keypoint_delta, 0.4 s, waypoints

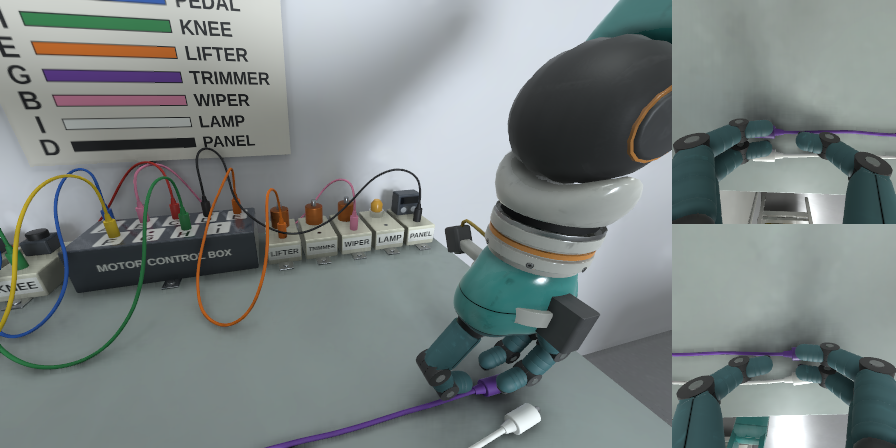R 133 243 169, -1 100 5, 96 0 27, 22, tips 0 -20 130, 12 19 130, -12 19 130. L -503 242 6, -2 100 5, 97 0 25, 22, tips 0 20 129, 12 -19 131, -12 -19 130. Base. Head -7 25. Camera 1062, 0 42 91, 100 0 0

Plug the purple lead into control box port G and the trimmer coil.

R499511500496501498504501501t500500500i500500500m500500500 L500511500504501501495501499i500500500m500500500 B500500500 E501500
